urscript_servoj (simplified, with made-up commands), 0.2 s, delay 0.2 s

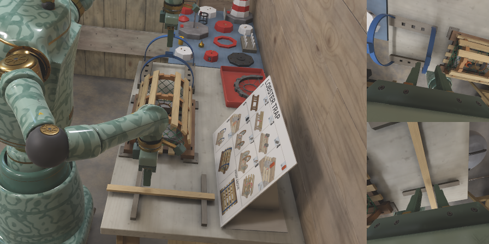R joints 109 67 -105 116 -121 96 20, 458 -320 75, 0 0 -100, 0 -100 0, 32. L joints 132 55 -107 110 -109 111 17, 478 271 216, 0 0 -100, 0 -100 0, 36. Torso joints 227. Base. Camera 506 -1212 956, 3 80 -60, 100 3 9
right: servoj([1.9101, 1.1616, -1.8411, 2.0249, -2.1096, 1.6801, 0.3519])
right: rq_move(181)
left: servoj([2.2960, 0.9673, -1.8725, 1.9261, -1.8975, 1.9300, 0.2934])
left: rq_move(171)
set_torso([0.227])
set_base([0.000, 0.000, 0.0000])

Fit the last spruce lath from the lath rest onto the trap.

right: servoj([1.8260, 1.1352, -1.9069, 1.9917, -2.1327, 1.5230, 0.4234])
left: servoj([2.2976, 0.9677, -1.8721, 1.9269, -1.8973, 1.9313, 0.2933])
